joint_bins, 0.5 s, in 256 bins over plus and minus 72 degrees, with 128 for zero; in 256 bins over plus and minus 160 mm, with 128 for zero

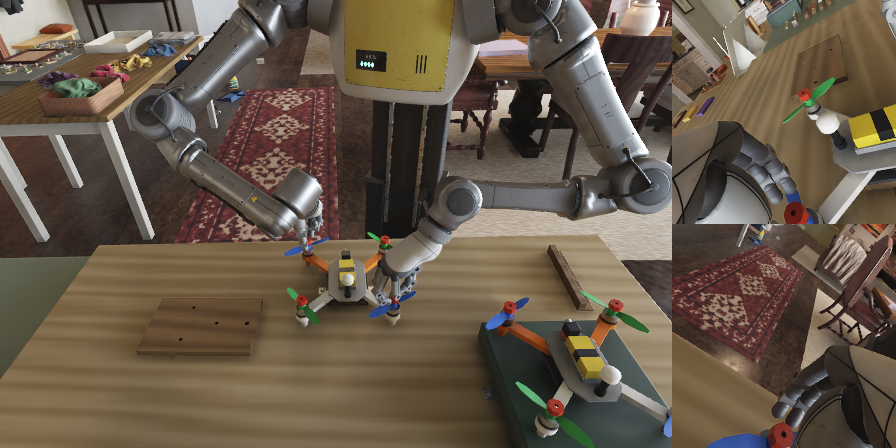R joints 46 41 -86 105 -97 88 57, 278 -159 905, 1 0 -100, -96 -29 -1, 35, tips 14 25 134, 25 76 136, 7 76 135, -11 43 71. L joints 12 45 -67 130 4 -60 41, 386 99 918, 0 -1 -100, -76 66 0, 35, tips 14 -25 134, 25 -76 135, 7 -76 136, -11 -43 71. Torso joints 917. Base. Camera 976 220 1532, -74 -31 -59, -37 93 -3

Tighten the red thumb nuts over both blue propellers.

128 128 128 128 128 128 128 85 128 128 128 128 128 128 128 128 128 128 128 128 127 127 128 125 127 130 128 86 128 128 128 128 128 128 128 128 128 128 128 128 128 128 128 128
